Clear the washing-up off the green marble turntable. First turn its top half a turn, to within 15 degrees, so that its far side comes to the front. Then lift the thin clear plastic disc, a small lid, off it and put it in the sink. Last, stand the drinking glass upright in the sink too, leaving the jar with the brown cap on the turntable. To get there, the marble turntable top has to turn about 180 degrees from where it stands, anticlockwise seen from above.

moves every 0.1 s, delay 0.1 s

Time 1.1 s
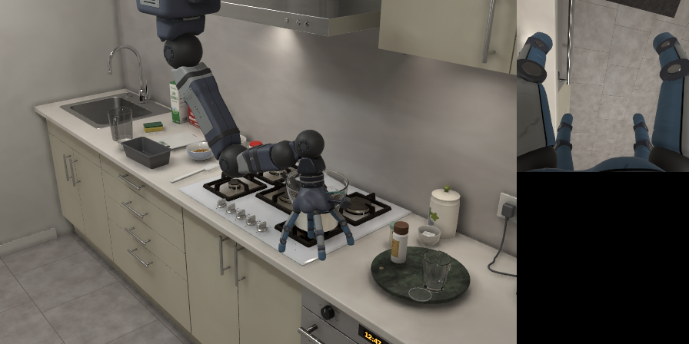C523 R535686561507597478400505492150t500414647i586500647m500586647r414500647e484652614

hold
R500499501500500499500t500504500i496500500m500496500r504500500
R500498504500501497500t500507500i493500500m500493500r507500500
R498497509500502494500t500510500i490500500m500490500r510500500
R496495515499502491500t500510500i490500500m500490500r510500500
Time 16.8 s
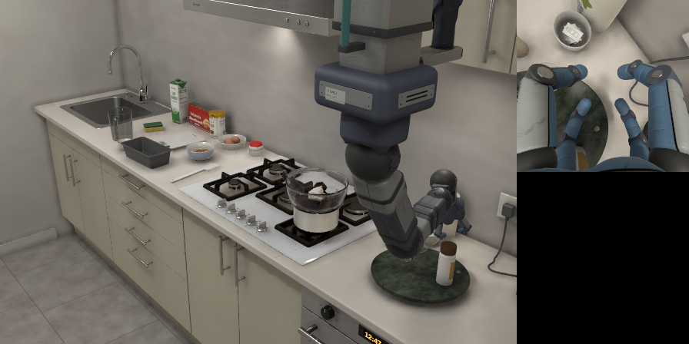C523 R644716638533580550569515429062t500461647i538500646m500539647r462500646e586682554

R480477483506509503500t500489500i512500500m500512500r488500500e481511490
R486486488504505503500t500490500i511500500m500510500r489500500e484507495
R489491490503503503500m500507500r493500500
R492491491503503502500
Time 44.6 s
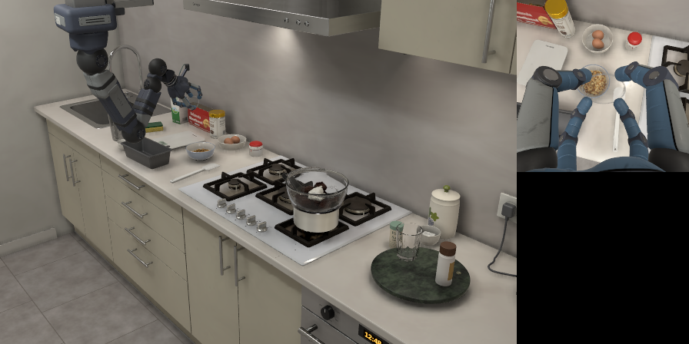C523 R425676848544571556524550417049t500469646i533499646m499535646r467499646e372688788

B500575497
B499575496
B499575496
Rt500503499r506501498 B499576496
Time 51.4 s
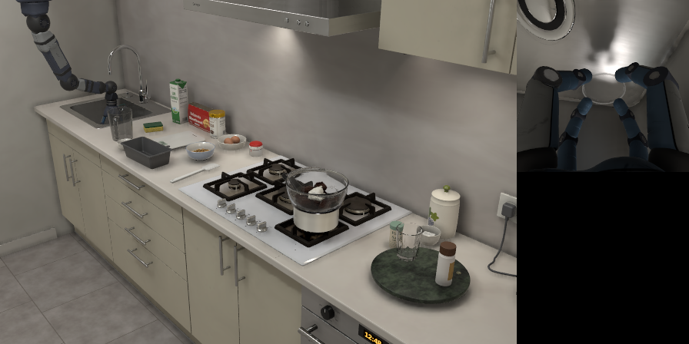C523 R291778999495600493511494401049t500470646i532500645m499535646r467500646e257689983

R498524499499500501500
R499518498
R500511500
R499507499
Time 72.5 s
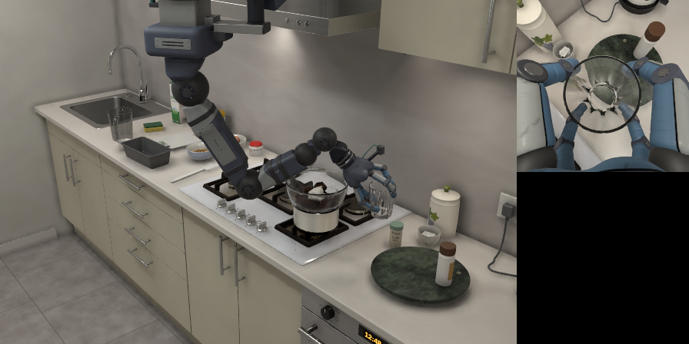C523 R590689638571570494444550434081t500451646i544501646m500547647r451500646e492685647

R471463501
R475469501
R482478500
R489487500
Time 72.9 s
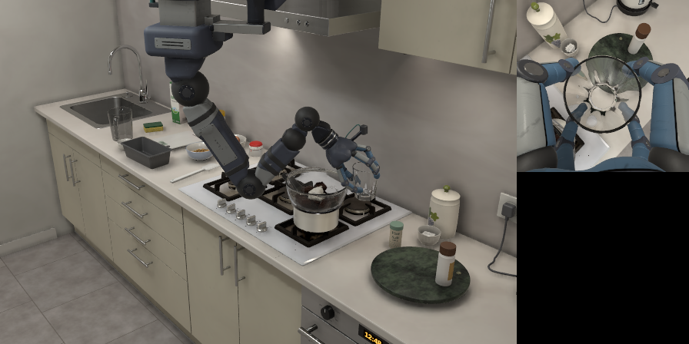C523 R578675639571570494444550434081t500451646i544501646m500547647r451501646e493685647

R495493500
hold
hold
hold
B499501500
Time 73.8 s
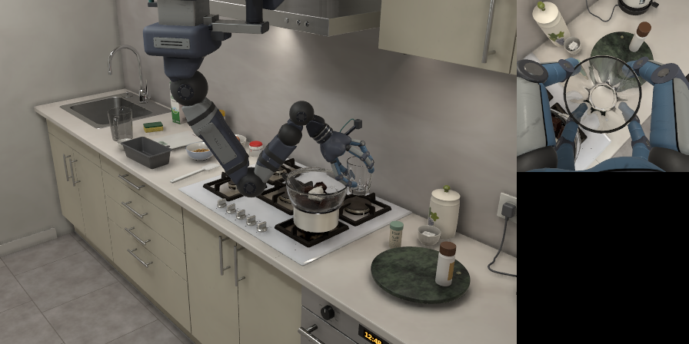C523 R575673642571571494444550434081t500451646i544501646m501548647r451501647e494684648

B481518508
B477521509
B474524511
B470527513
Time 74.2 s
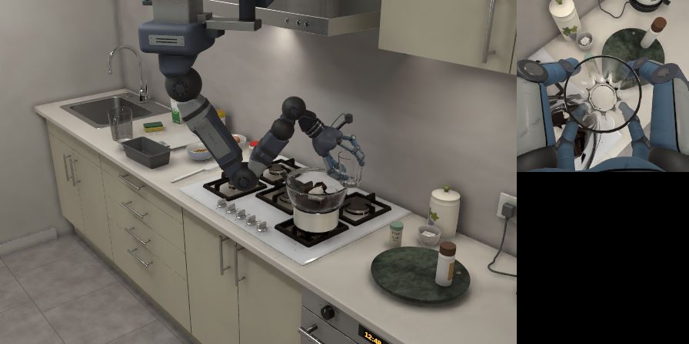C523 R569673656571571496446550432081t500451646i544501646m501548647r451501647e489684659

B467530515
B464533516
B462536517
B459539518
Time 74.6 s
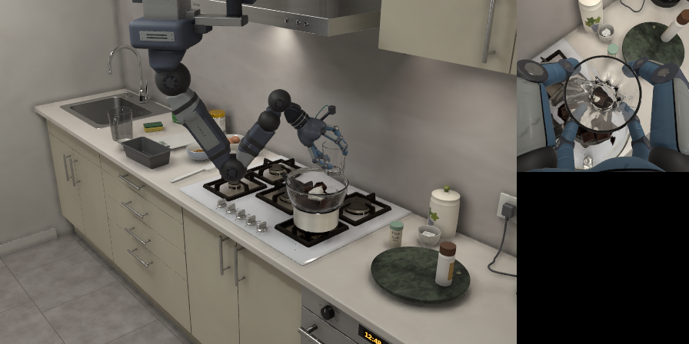C523 R557673682571571500450550429081t500451646i544501646m501548647r451501647e476684683

Rm498482496 B456541519
B453542519
B452544520
B450546522
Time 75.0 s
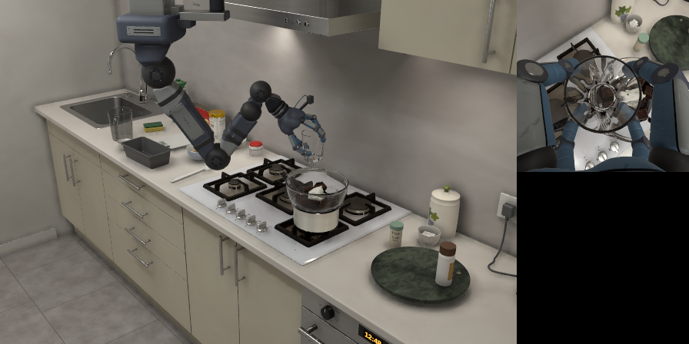C523 R544673708571571503453550427081t500451646i544501646m500548647r451501647e464684701

B448547523
B447548523
B447549523
B446550523
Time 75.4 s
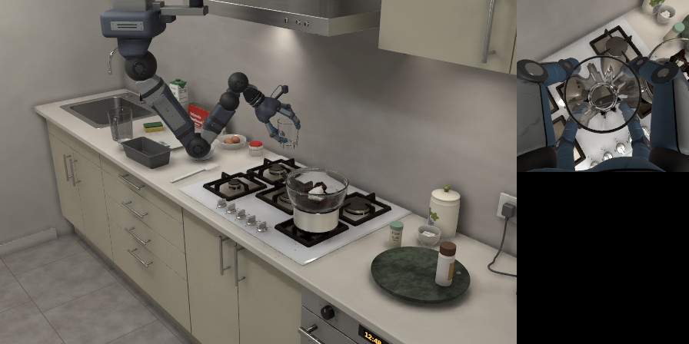C523 R522673745570571509459550424081t500451646i544501646m500548647r451501647e441684735

B445550523
B445550524
B445550524
Ri485499497m498482496r517503496 B445550524
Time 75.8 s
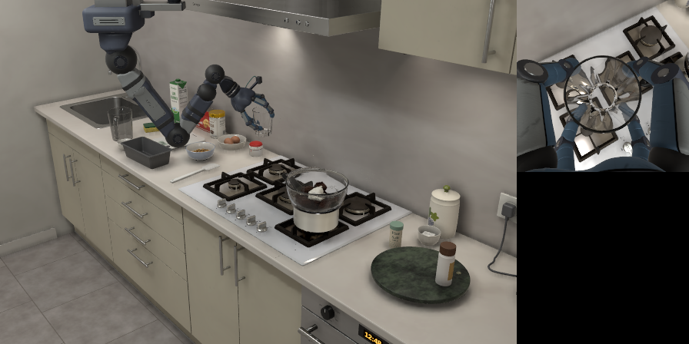C523 R502673773570571513464550421081t500451646i544501646m500548647r451501647e424684755

B446549523
B447548522
B449547522
B450546522
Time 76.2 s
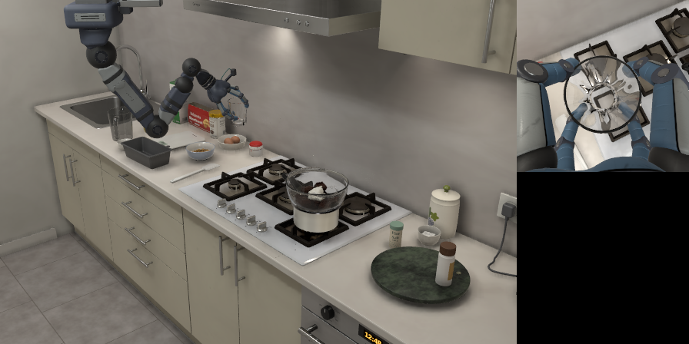C523 R477673804569571518470550419081t500451646i544501646m500548647r451501646e401684781

B452544521
B454542520
B457540519
B459538518
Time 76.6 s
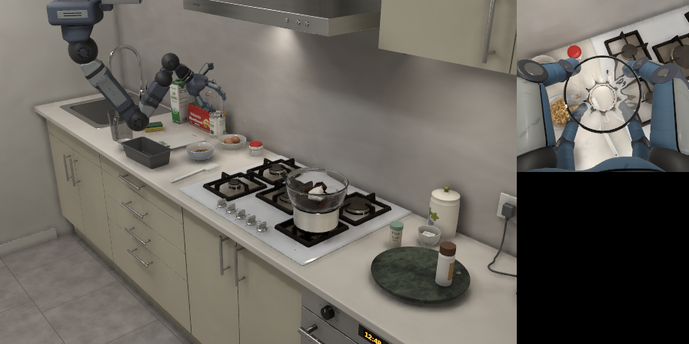C523 R453673830567571522475550417081t500451646i544501646m500548647r451501646e378684802

B462536516
B464533515
B467530514
B471527513
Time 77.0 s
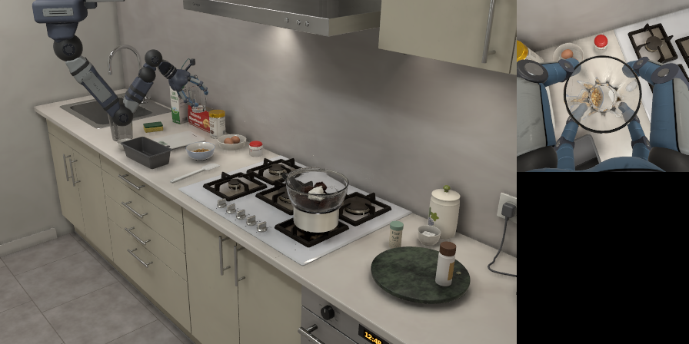C523 R433673849566571525479550416081t500451646i544501646m500548647r451501646e359684818

B475524511
B478520509
B482517508
B486514507
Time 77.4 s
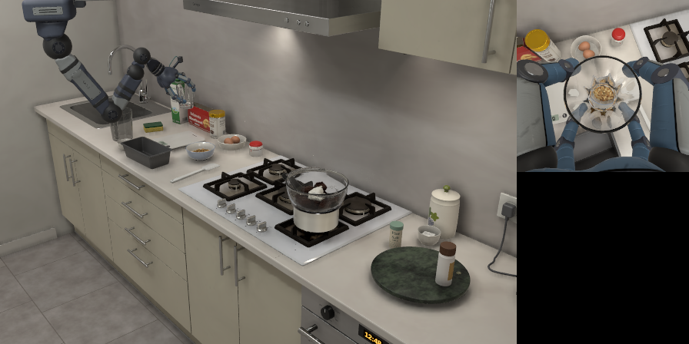C523 R420673861565571527482550415081t500451646i544501646m500548647r451501646e346684828

B489510505
B493507503
hold
B499503501
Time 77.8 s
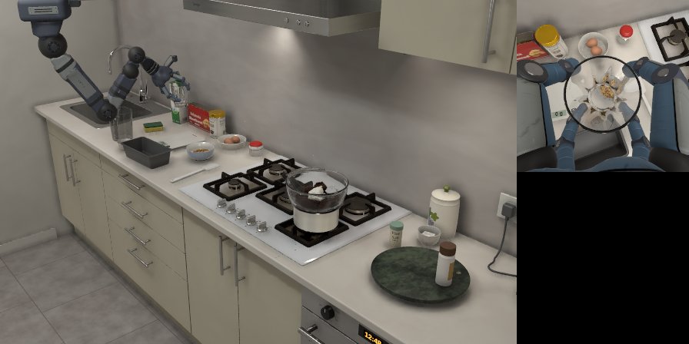C523 R414673866565571528483550415081t500451646i544501646m500548647r451501646e340684833

Ri485500497m497482496r517504496 B499508503
B499516506
B499524508
B498531510
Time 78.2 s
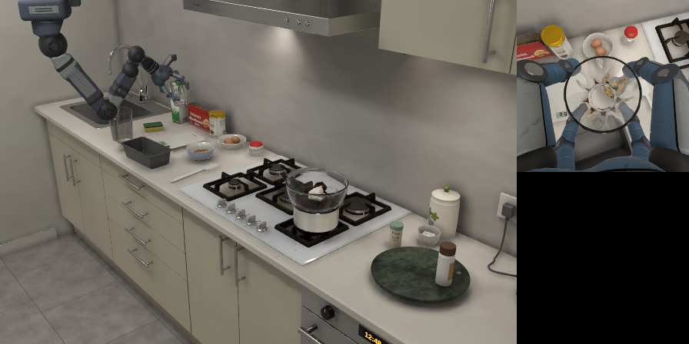C523 R413673871565571529484550415081t500451646i544502646m500548647r451501646e338684837

B498538513
B498544515
B497550517
B496555519
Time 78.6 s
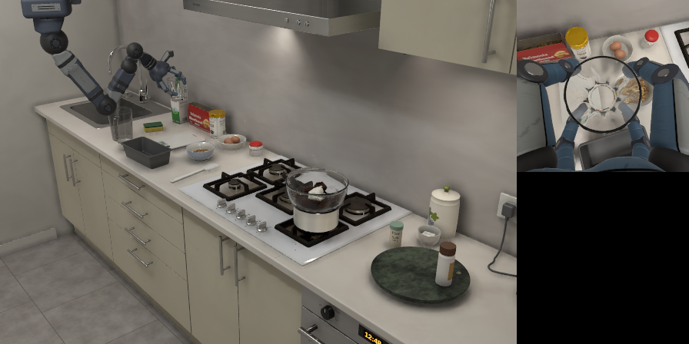C523 R406673893563571532487550414081t500451646i544502646m500548647r451502646e334684853

B496559521
B496562522
B496566523
B496569524
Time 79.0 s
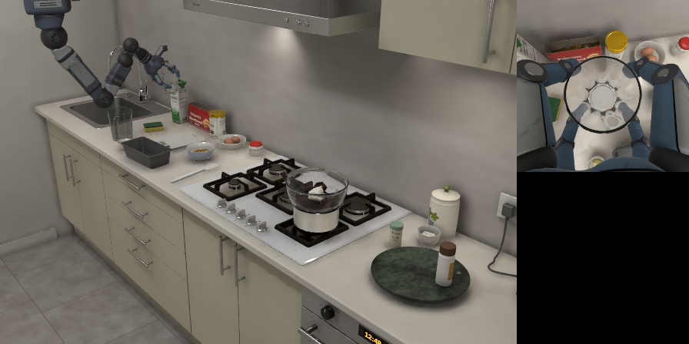C523 R394673925561571536493550414081t500451646i544502646m500548647r451502646e325684880

B496570524
B495571524
B495572525
B495571525
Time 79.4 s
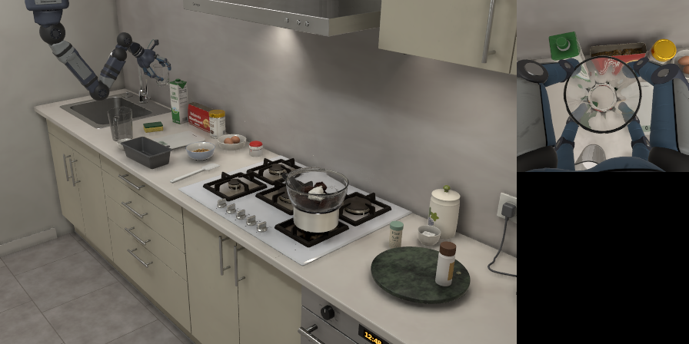C523 R378673961558571540499550413081t500451646i544502646m500548647r451502646e312684911

B496570524
B496568524
B496565523
B496561521
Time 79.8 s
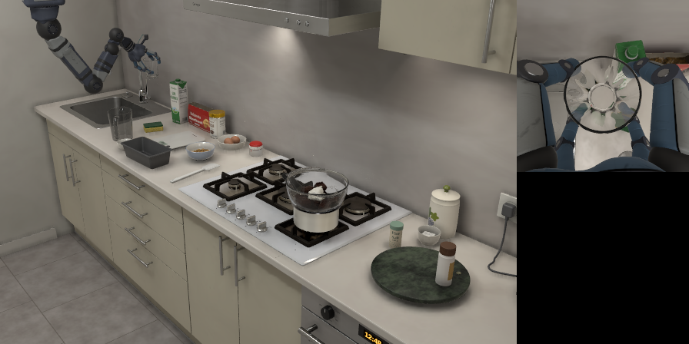C523 R359673996555571544506550414081t500451646i544502646m500548647r451502646e297684942

B496557520
B497553518
B497548516
B498541514
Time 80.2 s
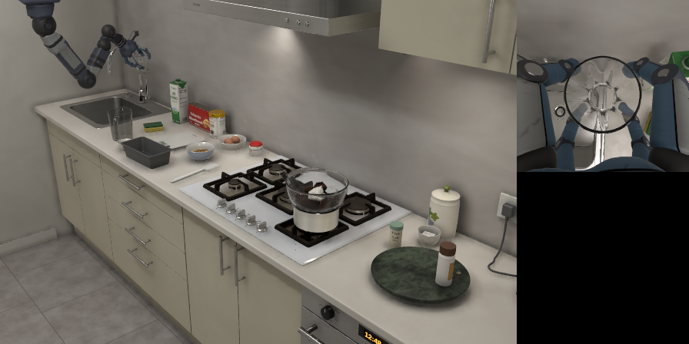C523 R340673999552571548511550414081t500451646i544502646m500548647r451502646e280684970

B498535513
B499528510
B499521507
B499514505
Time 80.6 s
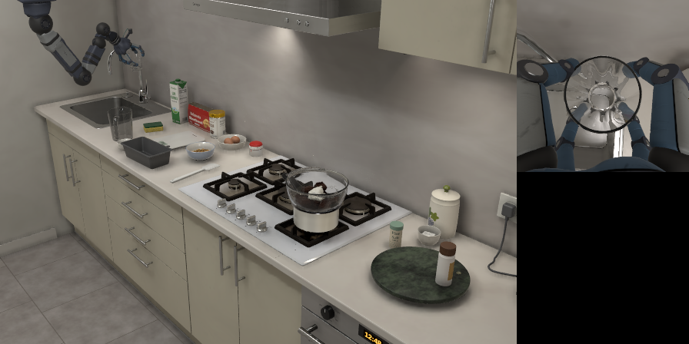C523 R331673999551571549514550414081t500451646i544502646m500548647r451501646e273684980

Rt500506500i485499497m499482496r517505496 B500507503
hold
hold
hold
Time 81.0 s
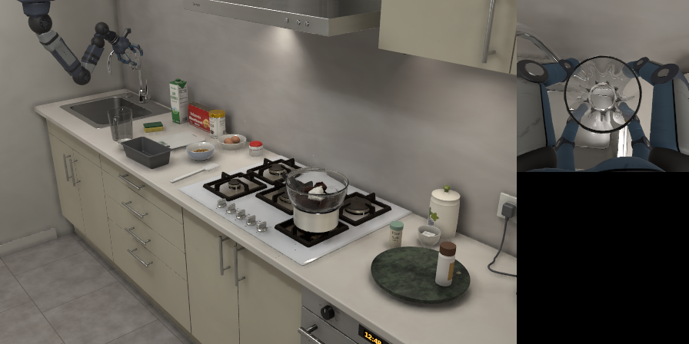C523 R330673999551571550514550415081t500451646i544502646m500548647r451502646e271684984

hold
R500505501
R499513502
R498525502500499501500
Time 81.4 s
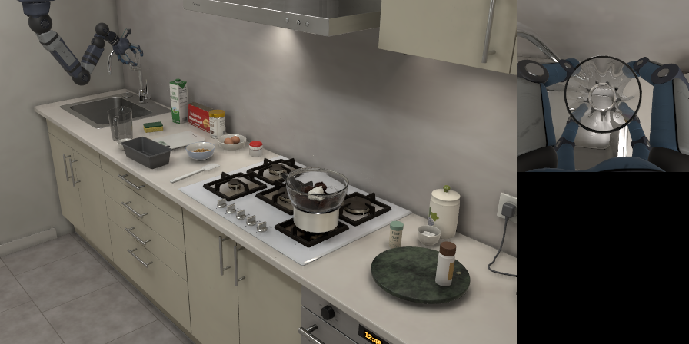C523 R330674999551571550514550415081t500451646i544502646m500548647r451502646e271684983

R497535503499499501500
R496544504499499500500
R494549505499498500500
R493552504
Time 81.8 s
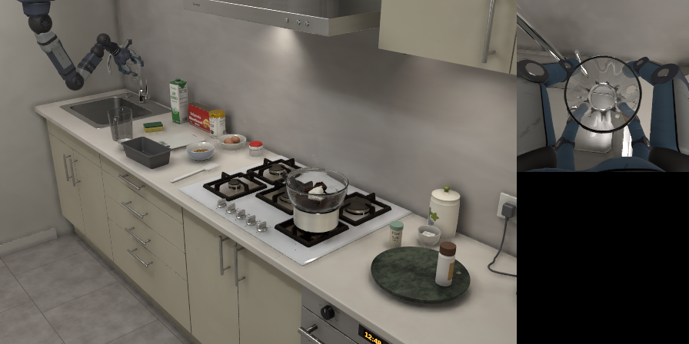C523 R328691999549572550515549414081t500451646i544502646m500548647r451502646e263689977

R492552504500498500500
R490553502500498500500
R489553501499498500500m497481496r517503496
R489552500499498500500
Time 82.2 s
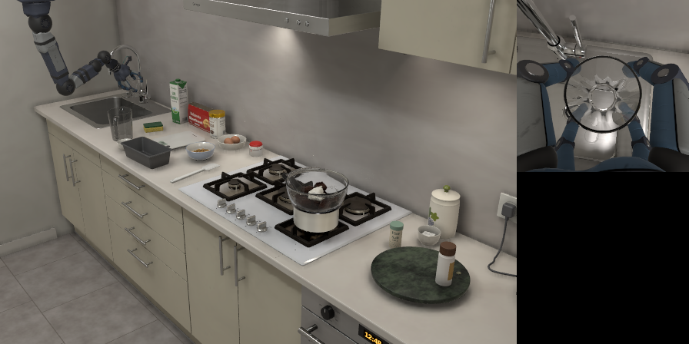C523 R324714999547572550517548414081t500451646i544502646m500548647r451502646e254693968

R489552499
R488552498500498499500
R488552497499498498500
R488552496499498498500
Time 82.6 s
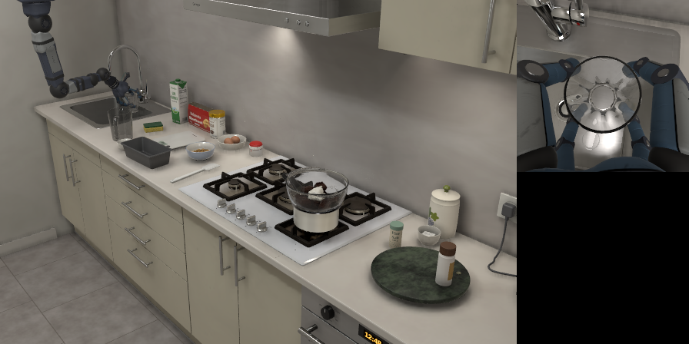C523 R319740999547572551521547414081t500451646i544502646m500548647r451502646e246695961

R487551496500498499500
R487549496500498499500
R489546496500499498500
R492540496
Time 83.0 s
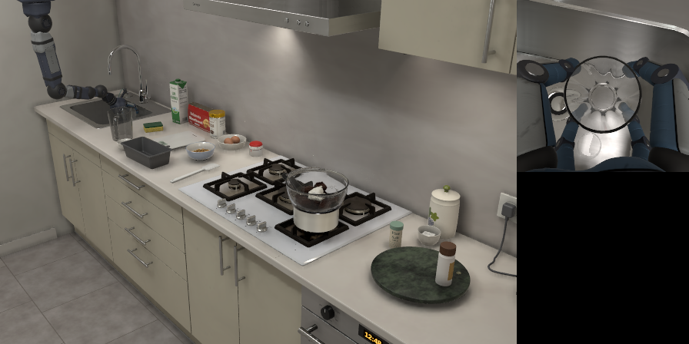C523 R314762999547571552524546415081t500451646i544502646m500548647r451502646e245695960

R495534497500499499500
R498527499
R499520500
R500513500
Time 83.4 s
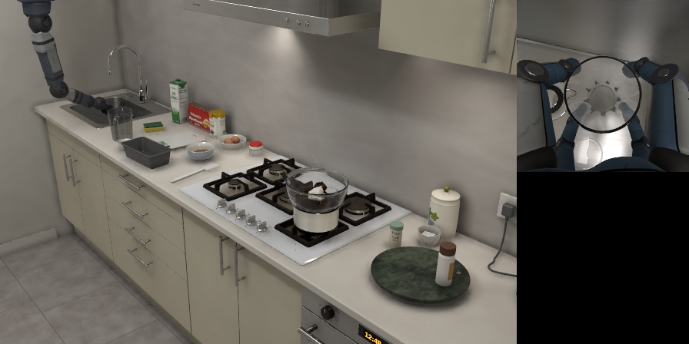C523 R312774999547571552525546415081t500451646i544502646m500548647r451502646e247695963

R500509500
R501505500
R500502500
R500501500
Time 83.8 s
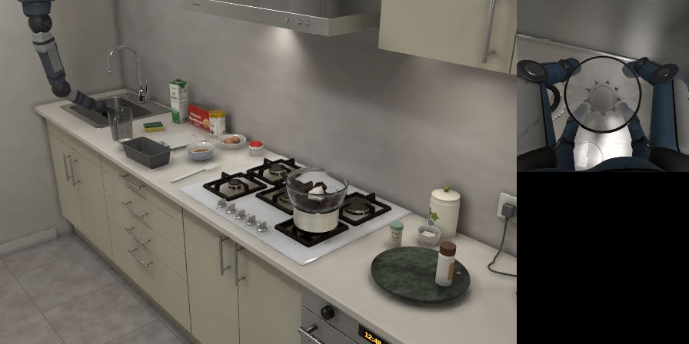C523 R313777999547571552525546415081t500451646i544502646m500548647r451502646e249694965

hold
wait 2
Rt500503500i492500499m499490499r509502499
Rt500499500i499500500m500500501r500500501
Ri501500500m500501500r499500500
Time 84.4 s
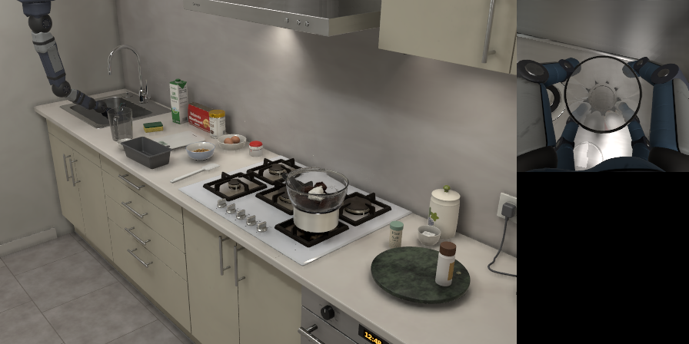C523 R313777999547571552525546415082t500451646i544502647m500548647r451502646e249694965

Rt500499500
Rt500499500i501500500m500500499r499500500
Rt500499500m500501500
Rt500495500i505499500m500505500r495501500
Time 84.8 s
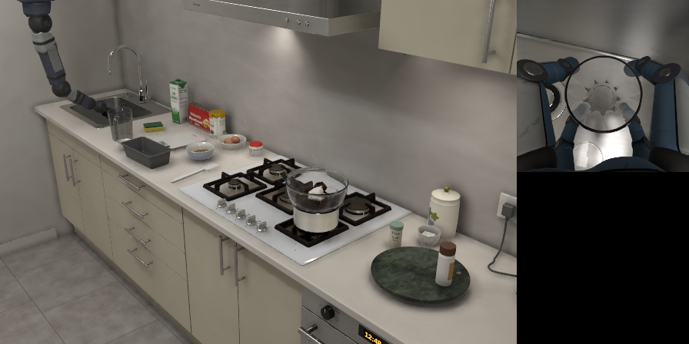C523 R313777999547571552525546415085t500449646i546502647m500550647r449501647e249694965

Rt500492500i513498499m500508500r491500500
Rt500489500i519498499m500511500r489499500
Rt500490500i515499500m500511500r490499500
Rt500494500i507499500r494499500
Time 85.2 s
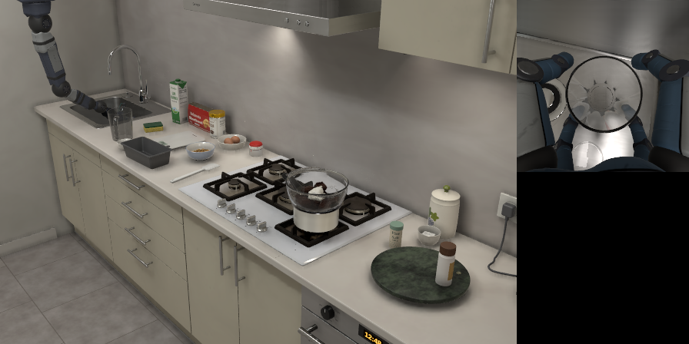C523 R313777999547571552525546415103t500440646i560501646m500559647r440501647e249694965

Rt500498500
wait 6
R500499500
R500497500
R499494499
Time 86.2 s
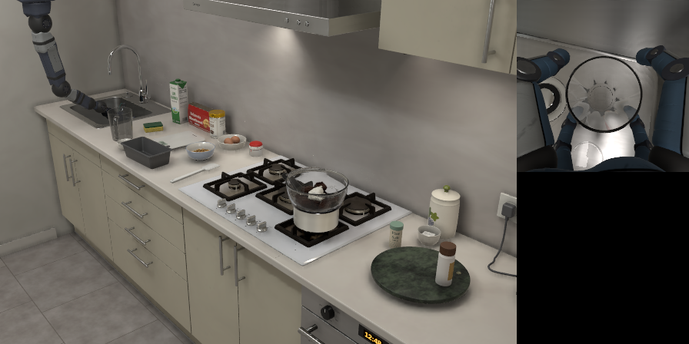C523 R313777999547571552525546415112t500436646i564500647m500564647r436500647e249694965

R499489498
R498484498
R498478498
R497473497
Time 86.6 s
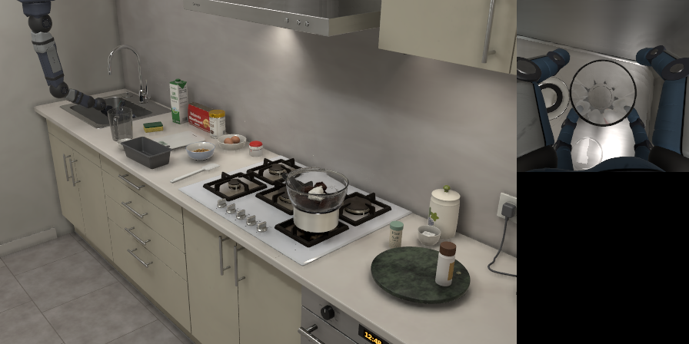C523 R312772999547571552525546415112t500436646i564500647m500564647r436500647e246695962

R498468496
R499464496500501501500
R502461495500501502500
R504457495500501502500
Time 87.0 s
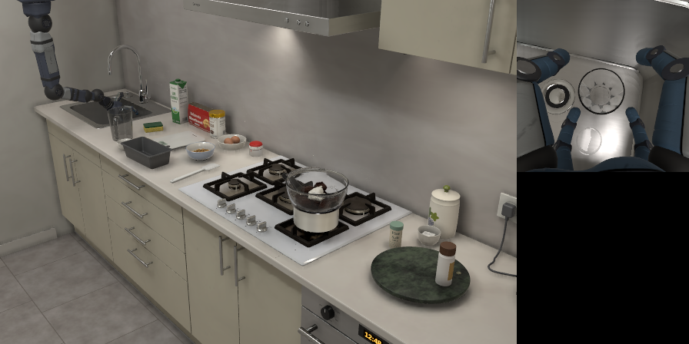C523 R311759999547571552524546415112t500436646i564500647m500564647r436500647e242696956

R506454494500502502500
R507452494500503502500
R507451494500502502500
R506454495500502502500
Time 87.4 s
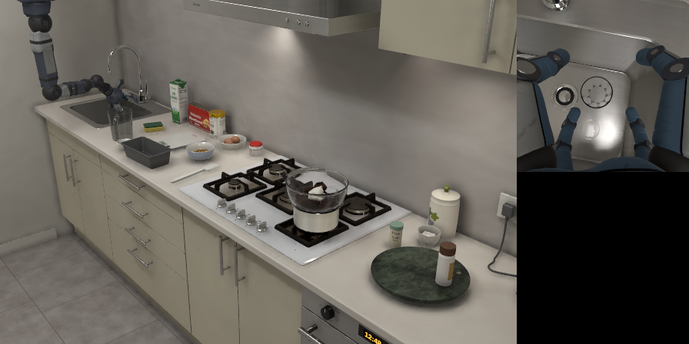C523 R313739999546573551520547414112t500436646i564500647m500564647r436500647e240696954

R505461496499502502500
R503470497500502501500
R502480498
R501489498500501501500
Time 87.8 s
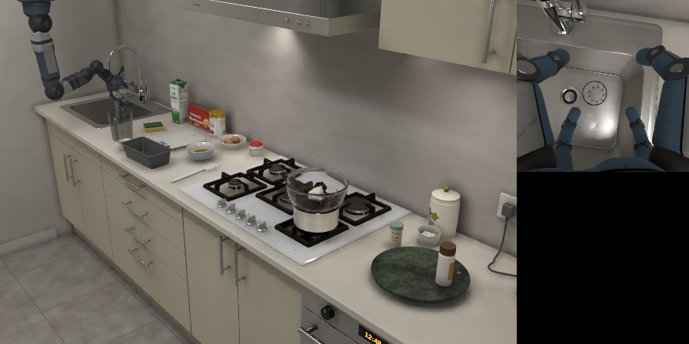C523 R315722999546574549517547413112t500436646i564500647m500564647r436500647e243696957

hold
hold
hold
hold
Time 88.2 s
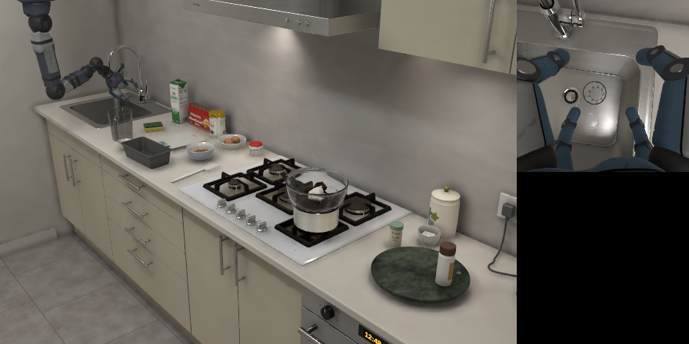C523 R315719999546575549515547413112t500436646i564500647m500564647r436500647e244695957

hold
hold
hold
hold
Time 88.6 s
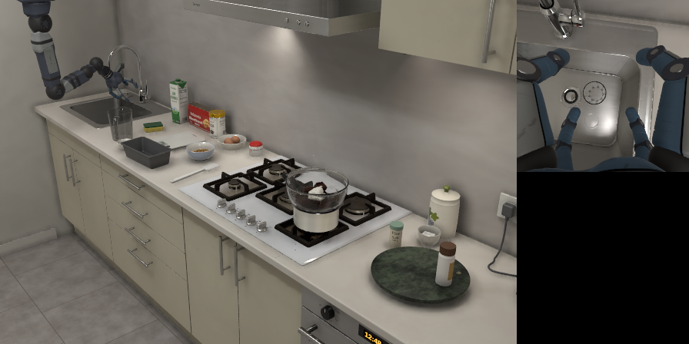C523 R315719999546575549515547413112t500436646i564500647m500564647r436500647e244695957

hold
hold
hold
hold
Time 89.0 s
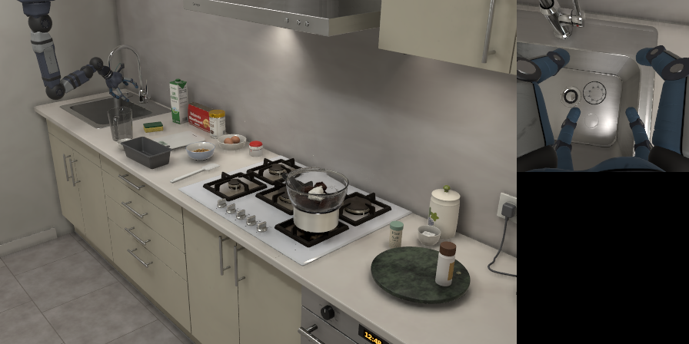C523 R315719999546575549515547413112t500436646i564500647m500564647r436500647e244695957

done
